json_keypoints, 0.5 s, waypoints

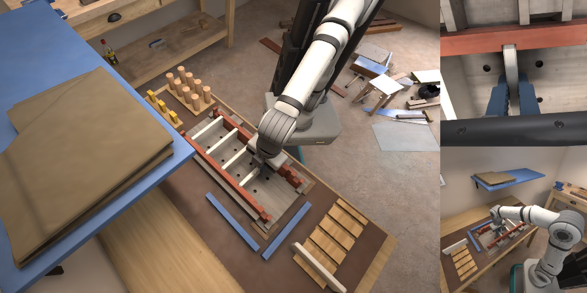R 406 -249 74, 0 0 -100, 74 68 0, 11. Base. Camera 671 -382 683, -49 0 -87, 2 100 -1
{"arm": {"points": [405.7, -249.5, 194.4, 394.4, -259.4, 74.4, 417.2, -238.5, 74.5]}, "base": [0.0, 0.0, 0.000]}

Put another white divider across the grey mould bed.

{"arm": {"points": [405.8, -249.3, 194.3, 387.5, -265.8, 74.2, 424.3, -232.1, 74.4]}, "base": [-0.2, 0.0, 0.000]}
